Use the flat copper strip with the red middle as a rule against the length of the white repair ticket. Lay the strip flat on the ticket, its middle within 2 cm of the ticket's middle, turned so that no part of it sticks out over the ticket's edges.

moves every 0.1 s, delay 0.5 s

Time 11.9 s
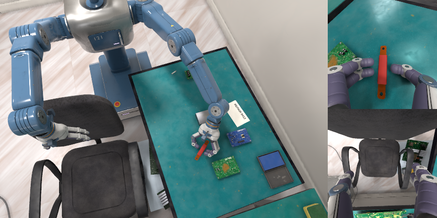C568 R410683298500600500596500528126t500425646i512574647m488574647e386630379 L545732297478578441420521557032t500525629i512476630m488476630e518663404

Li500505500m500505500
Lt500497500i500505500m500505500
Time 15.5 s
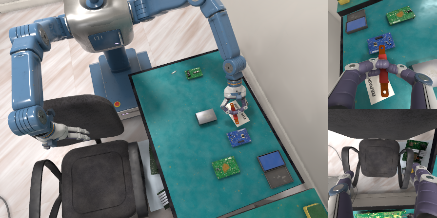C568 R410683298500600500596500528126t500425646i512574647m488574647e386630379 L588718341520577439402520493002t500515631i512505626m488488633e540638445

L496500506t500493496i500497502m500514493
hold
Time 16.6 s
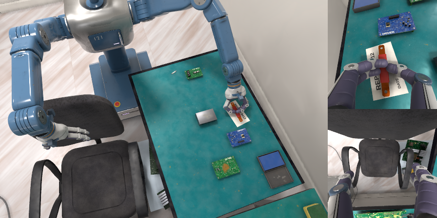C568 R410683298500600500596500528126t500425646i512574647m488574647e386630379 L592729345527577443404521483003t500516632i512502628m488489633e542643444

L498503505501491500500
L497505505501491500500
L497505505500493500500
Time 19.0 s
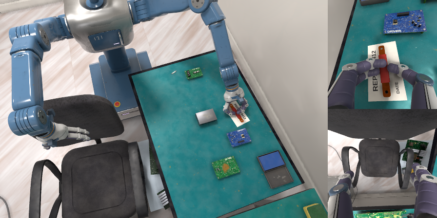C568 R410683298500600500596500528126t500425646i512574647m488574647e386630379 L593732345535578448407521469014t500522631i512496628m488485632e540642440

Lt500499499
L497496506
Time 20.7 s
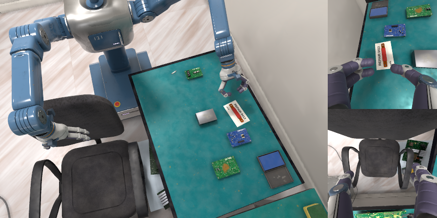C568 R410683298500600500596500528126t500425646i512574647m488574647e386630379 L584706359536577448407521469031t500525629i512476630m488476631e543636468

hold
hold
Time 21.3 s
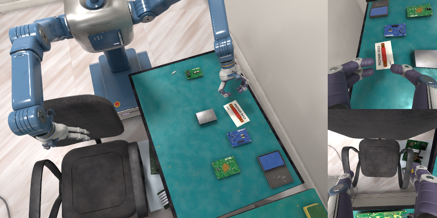C568 R410683298500600500596500528126t500425646i512574647m488574647e386630379 L584707359536577448408522468031t500525629i512476630m488476631e543636468

hold
hold
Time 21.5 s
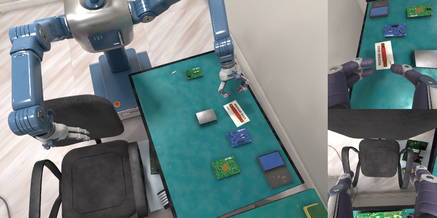C568 R410683298500600500596500528126t500425646i512574647m488574647e386630379 L584707359536577448408522468031t500525629i512476630m488476631e543636468

hold
hold
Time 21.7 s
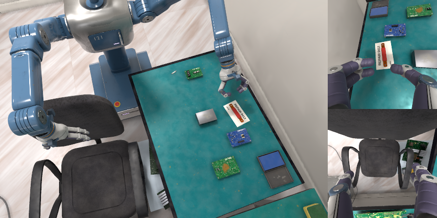C568 R410683298500600500596500528126t500425646i512574647m488574647e386630379 L584707359536577448408522468031t500525629i512476630m488476631e543636468

done
